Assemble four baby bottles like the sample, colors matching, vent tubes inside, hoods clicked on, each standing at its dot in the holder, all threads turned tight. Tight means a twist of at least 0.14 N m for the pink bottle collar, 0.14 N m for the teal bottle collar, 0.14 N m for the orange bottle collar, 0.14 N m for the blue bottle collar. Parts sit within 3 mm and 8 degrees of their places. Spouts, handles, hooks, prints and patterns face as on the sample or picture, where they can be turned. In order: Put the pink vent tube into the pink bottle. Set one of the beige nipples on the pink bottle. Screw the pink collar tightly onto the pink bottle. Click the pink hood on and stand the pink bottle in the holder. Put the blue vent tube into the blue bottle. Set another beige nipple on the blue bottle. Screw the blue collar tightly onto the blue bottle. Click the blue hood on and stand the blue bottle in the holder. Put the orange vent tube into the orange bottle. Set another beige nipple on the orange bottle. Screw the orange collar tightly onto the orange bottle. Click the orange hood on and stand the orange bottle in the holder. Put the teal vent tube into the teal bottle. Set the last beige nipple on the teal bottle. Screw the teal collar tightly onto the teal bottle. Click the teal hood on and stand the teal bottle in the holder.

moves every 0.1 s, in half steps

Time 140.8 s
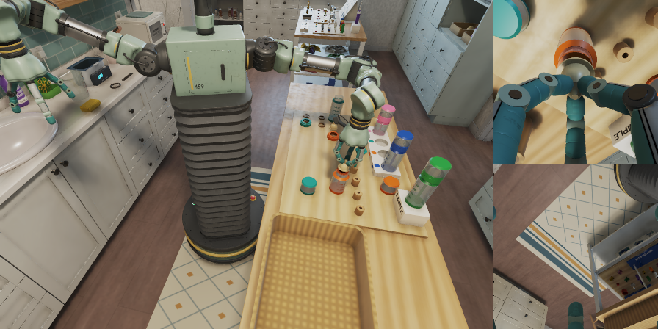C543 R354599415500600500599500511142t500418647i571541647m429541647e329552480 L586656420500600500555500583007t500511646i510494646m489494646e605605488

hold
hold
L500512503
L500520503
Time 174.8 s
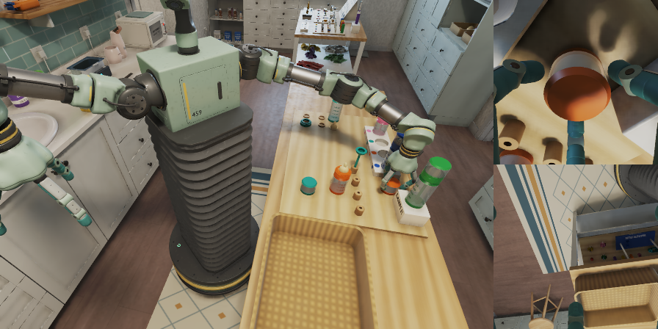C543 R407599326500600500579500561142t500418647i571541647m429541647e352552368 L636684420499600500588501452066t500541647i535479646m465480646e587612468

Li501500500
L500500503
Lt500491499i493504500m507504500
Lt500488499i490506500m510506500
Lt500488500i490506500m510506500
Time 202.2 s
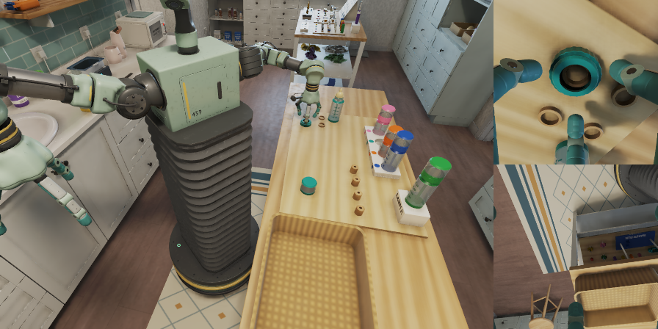C543 R407599326500600500579500561142t500418647i571541647m429541647e352552368 L574683533500600500428500569068t500542646i536479646m464479647e517620573

L500548500e504502499
L500546500e506504497
L500530500e504502499
hold
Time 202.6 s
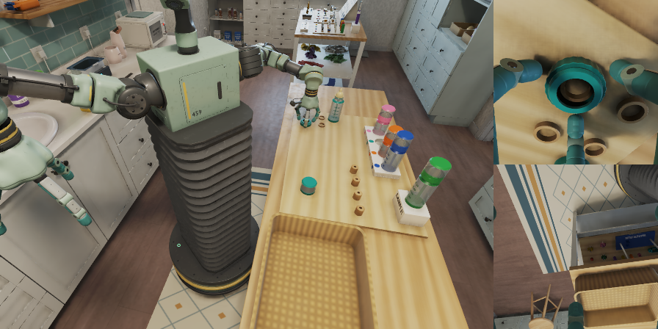C543 R407599326500600500579500561142t500418647i571541647m429541647e352552368 L574690533500600500428500569068t500542646i536479646m464479647e517621572

L499506501
hold
hold
Lt500492500i493504500m508505499
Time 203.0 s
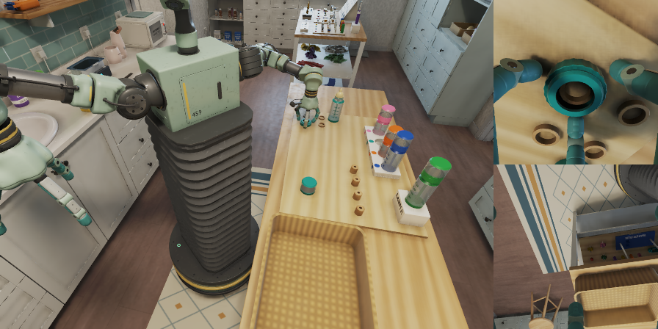C543 R407599326500600500579500561142t500418647i571541647m429541647e352552368 L574690533500600500428500569068t500542646i536479646m464479647e517621572

Lt500488500i490506500m511506499
L500502500t500488500i490506500m511506499
Lt500499500i498502500m503502500
Lt500492497i488507496m512508496
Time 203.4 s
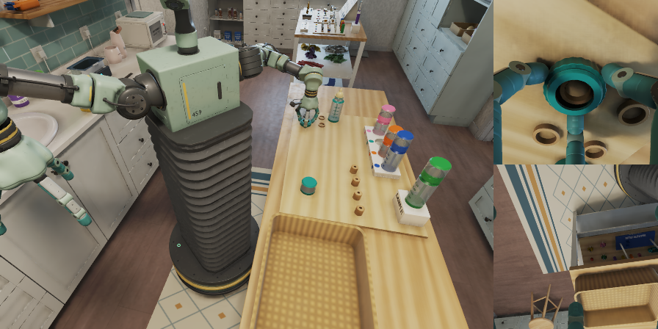C543 R407599326500600500579500561142t500418647i571541647m429541647e352552368 L574690533500600500428500569054t500535647i531482647m470482647e517621572

Lt500484493i478513490m522514490
Lt500478491i473515487m527516486
Lt500479492m526515487
L500486500i475514489
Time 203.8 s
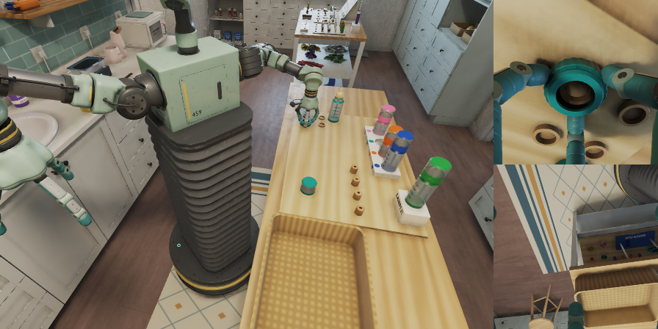C543 R407599326500600500579500561142t500418647i571541647m429541647e352552368 L574690533500600500428500569051t500534646i529483646m471483646e517621572

L500456500500498500500t500480493
L504418501500492500500
L513388504500484500500
L527374507500478500500
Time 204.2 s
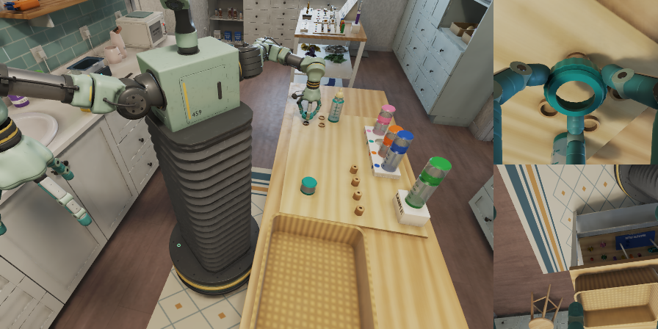C543 R407599326500600500579500561142t500418647i571541647m429541647e352552368 L575679533500600500425500566051t500534646i529483646m471483646e518615574

L542372512499476501500e535440502
L562378515499474501500e551444495
L579388521500474500500e565446487
L593398524500472500500
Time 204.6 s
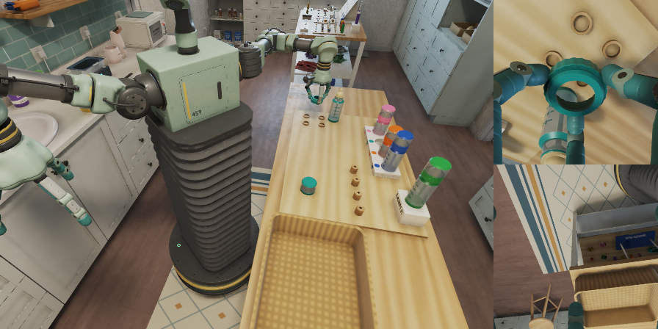C543 R407599326500600500579500561142t500418647i571541647m429541647e352552368 L586656536500600500415500553051t500534646i529483646m471483646e525605574

L603404525500474500500
L610412527500474500500
L614422528500474500500
L603452525501476499500
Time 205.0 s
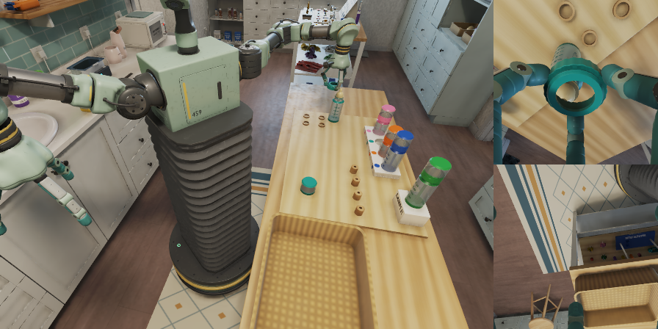C543 R407599326500600500579500561142t500418647i571541647m429541647e352552368 L604642541499600500408500540051t500534646i529483646m472483646e539596569

L579494521501478499500
L549520513501484499500
hold
L507512504
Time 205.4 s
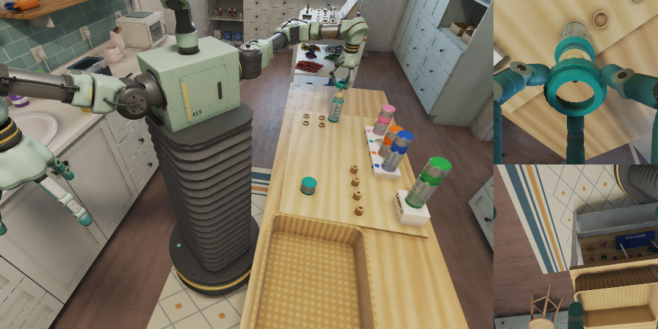C543 R407599326500600500579500561142t500418647i571541647m429541647e352552368 L612643543500600500405500532051t500534646i529483646m472483646e546594565

hold
hold
hold
Re500500500 L500524500e500516500
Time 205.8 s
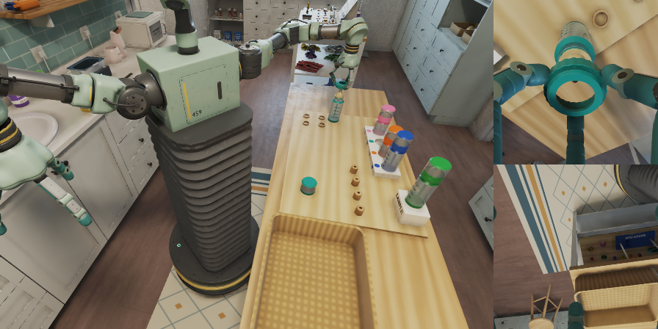C543 R407599326500600500579500561142t500418647i571541647m429541647e352552368 L612643543500600500405500532051t500534646i529483646m472483646e546594565

L501548501e501526499
L500568500m525516488e501538499
L500572500e497534500
L500562500
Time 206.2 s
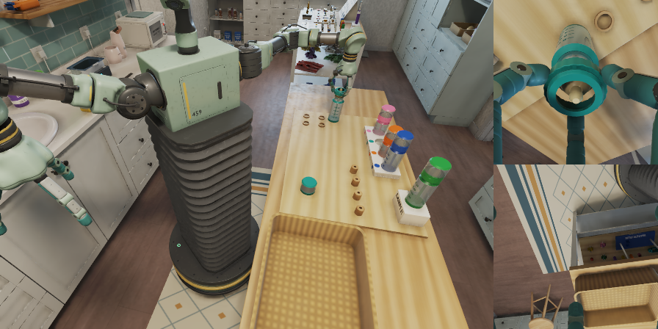C543 R407599326500600500579500561142t500418647i571541647m429541647e352552368 L613653543500600500405500532051t500534646i529483646m471484646e546599565

L500548500
L499528501
hold
hold
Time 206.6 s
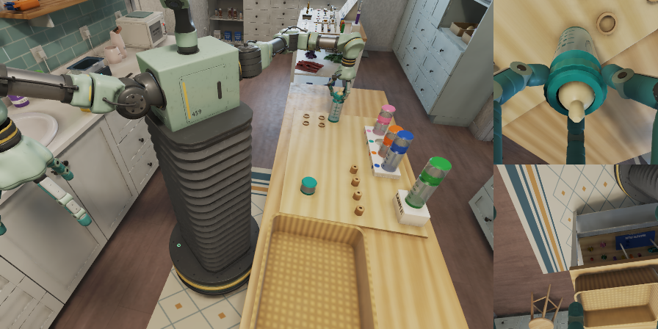C543 R407599326500600500579500561142t500418647i571541647m429541647e352552368 L613657543500600500405500532051t500534646i529483646m471484646e546602565

hold
hold
L499508501500546500500
L499508501500594500500
L499508501500632500500e501474501
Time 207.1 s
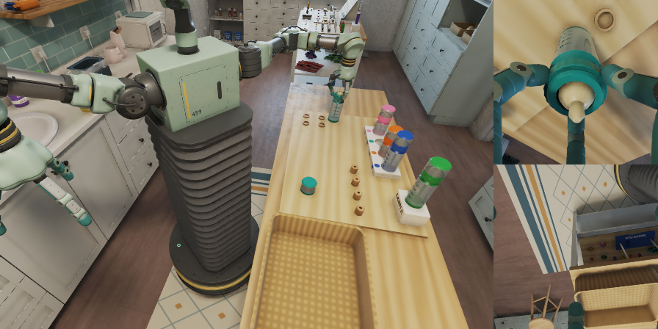C543 R407599326500600500579500561142t500418647i571541647m429541647e352552368 L613657543500600500409500542051t500534646i529483646m471484646e546600565

L499508501501646501500e503476500
L499508501501650501500e503476500
L499508501500652500500e503476500
Re500500500 L499508501499652501500e501474499
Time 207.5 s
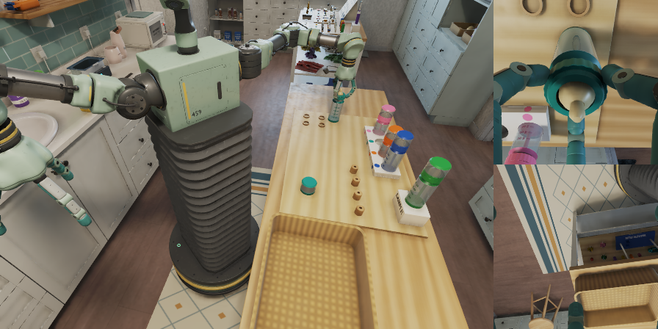C543 R407599326500600500579500561142t500418647i571541647m429541647e352552368 L613658543500600500477500597051t500534646i529483646m471484646e546596565

L499508501499652501500e501476499
L499508501501652501500e503476497
L500508500500652500500e503476497
L499508501500650500500e503476497
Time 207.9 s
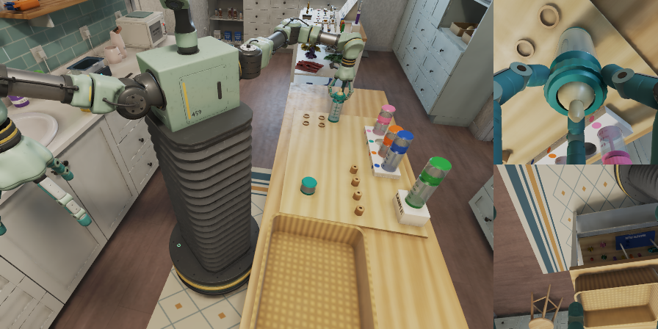C543 R407599326500600500579500561142t500418647i571541647m429541647e352552368 L613658543500600500558500582051t500534646i529483646m471484646e546592565

L499508501500650500500e503478497
L499508501500650500500e504476496
L499508501503652500500e504478496
L499508501501652501500e500480497
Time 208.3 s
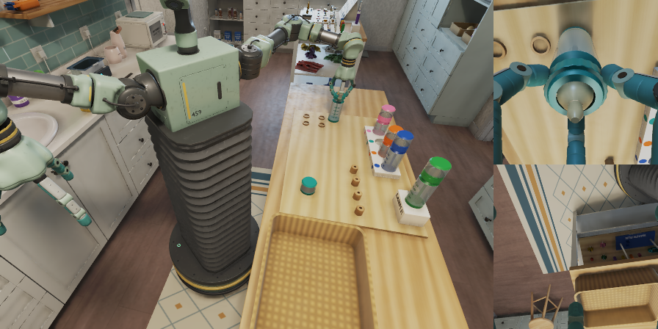C543 R407599326500600500579500561142t500418647i571541647m429541647e352552368 L613658543500600500599500511051t500534646i529483646m471484646e547588564

L499508501500652500500e504482496
L499508501500652500500i476515489m526515487e504482496
L499508501500652500500e500482497
L499508501500652500500e500484497
